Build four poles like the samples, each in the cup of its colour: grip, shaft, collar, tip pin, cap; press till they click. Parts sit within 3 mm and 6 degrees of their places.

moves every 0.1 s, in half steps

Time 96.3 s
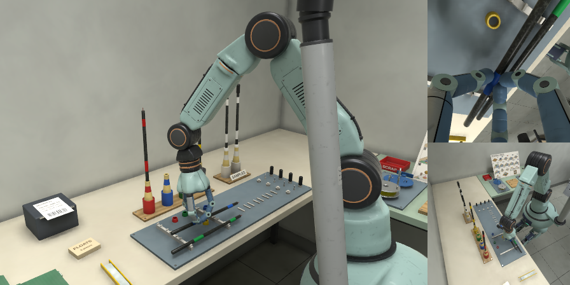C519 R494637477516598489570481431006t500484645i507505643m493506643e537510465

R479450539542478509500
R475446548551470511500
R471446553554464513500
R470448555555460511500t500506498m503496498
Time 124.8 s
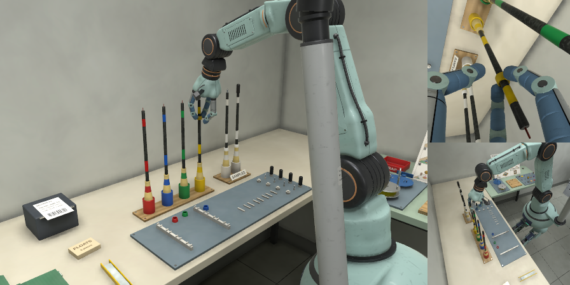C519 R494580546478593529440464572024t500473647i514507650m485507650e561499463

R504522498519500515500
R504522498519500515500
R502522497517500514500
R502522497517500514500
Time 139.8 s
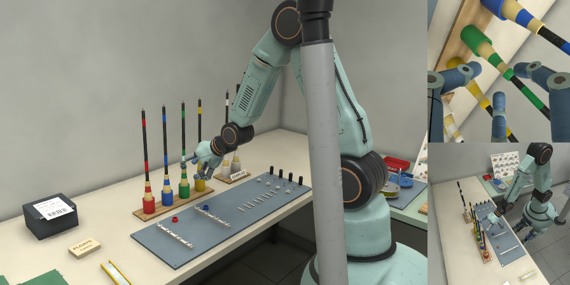C519 R487620527444566550448425541043t500469647i525515647m475515647e553503468

R524504480504476469500t500505500m501499499
R521510480504468459500
R520514482502460451500
R518518481500452447500
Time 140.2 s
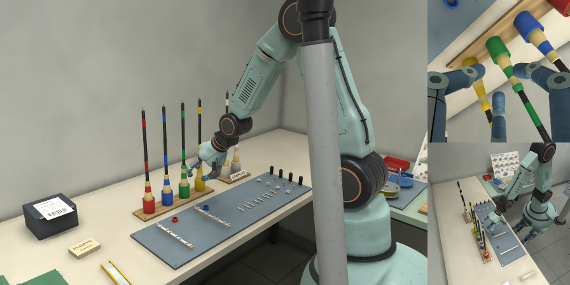C519 R492622523454579541422442525039t500473647i524514647m476514647e557501464

R517520485499448448500
R517522485497446452500
R516522484493444454500
R515522486490442457500
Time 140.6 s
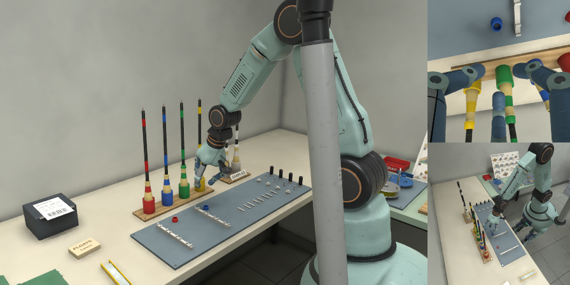C519 R496627518476595521403479484039t500473647i524514647m476514647e555502466

R513524487488440460500
R513524487486440464500
R512524489485444468500
R511526491487454477500
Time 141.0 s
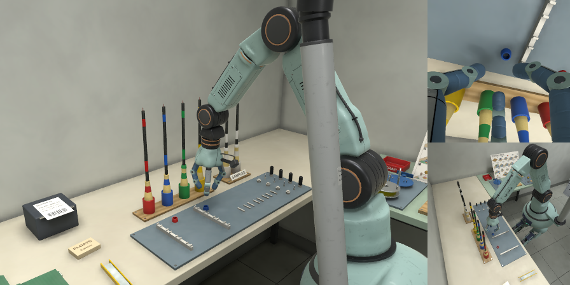C519 R500633515495600504416498446039t500473647i524514647m476514647e548507472

R506530495490470486500
R504532498496484492500
R501520498498492496500
hold
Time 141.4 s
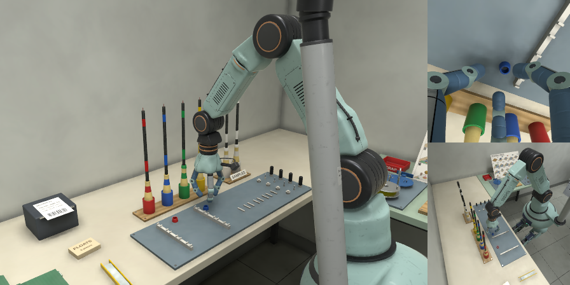C519 R501638514500600500423500436039t500473647i524514647m476514647e544511476

R500500500
hold
R500502500
R501512498
R501524498500502500500
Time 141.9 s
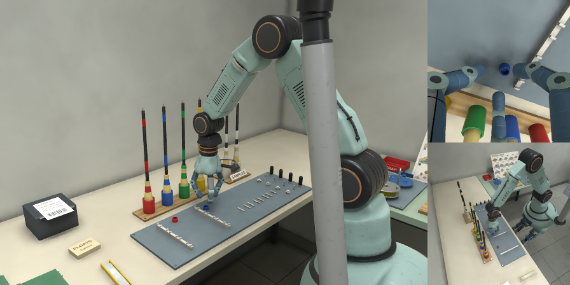C519 R501640514500600500423500437039t500473647i524514647m476514647e544511476

R500530500
R500532500
R500526500
R500520500
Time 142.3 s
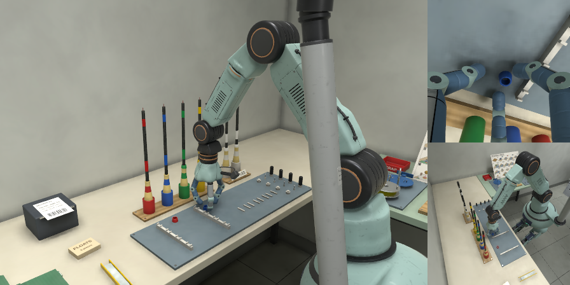C519 R501646514500600500422500437039t500473647i524514647m476514647e541514479

R500510500
hold
hold
Ri497498501m503498501
hold
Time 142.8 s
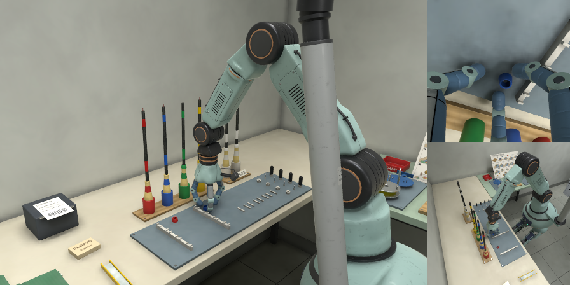C519 R501647514500600500422500437038t500473647i523513647m477513647e540515479

hold
Ri497498501m503498501
Ri497498501m503498501
Ri497498501m503498501
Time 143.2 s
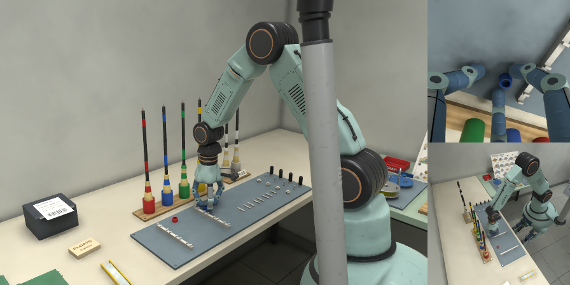C519 R501647514500600500422500437032t500473647i520511649m480511648e540515479

Ri497498501m503498501
Ri497498501m503498501
Ri497498500m503498500
Ri497499500m504498499
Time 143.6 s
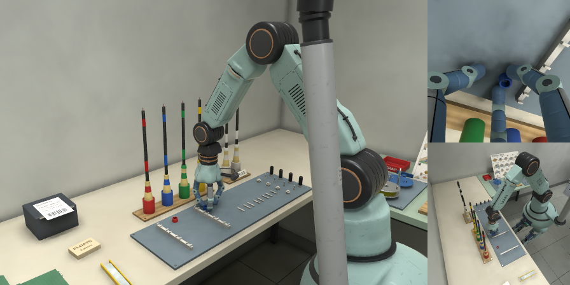C519 R501646514500600500422500437028t500473647i517509649m483509649e540515479

R500502500i496498500m505497499
Ri496498500m505498499
Ri496498499m505498499
Rm506498499
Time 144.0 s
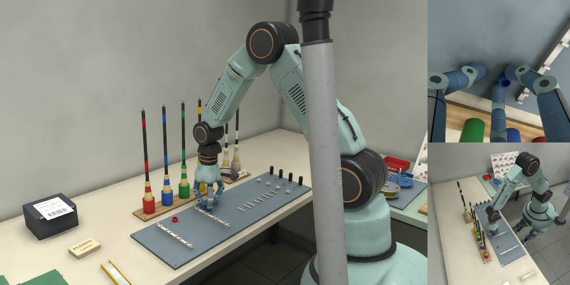C519 R501646514500600500422500437025t500473647i516509650m486507649e540515479

hold
hold
Ri496499499m505499498
R500500500m504500498
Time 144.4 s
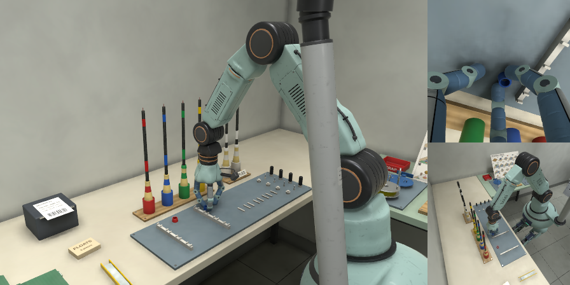C519 R501646514500600500422500437024t500473647i516508650m487507649e540515479

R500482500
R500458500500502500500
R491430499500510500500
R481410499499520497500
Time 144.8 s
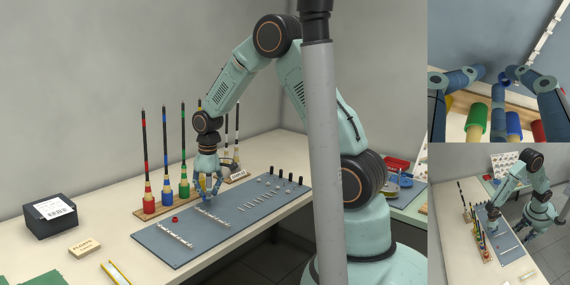C519 R499635514500600500419500442024t500473647i516508650m487507649e544511475

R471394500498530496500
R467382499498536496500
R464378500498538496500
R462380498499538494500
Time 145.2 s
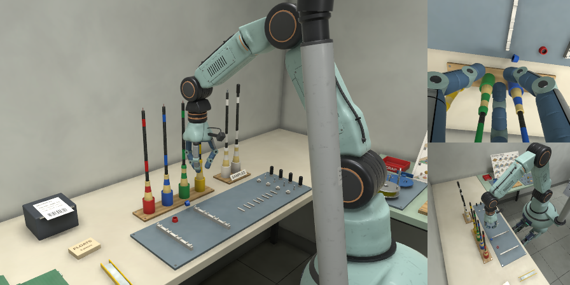C519 R492609514503600499406503465020t500473647i512508649m490507648e550505468

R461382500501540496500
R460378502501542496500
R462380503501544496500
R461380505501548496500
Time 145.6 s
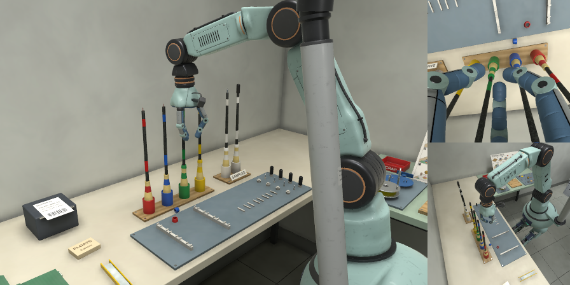C519 R484583515506600499400506497019t500473647i512507649m490507648e550504466

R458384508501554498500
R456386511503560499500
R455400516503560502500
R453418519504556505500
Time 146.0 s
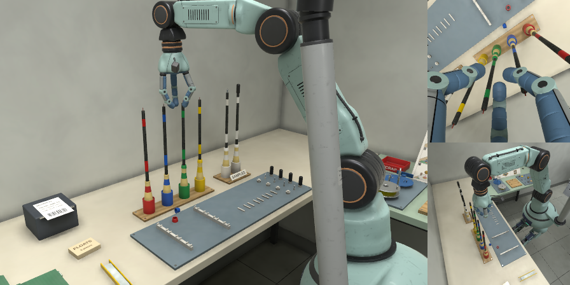C519 R475559517505600499408505540019t500473647i512507649m490507648e544508469

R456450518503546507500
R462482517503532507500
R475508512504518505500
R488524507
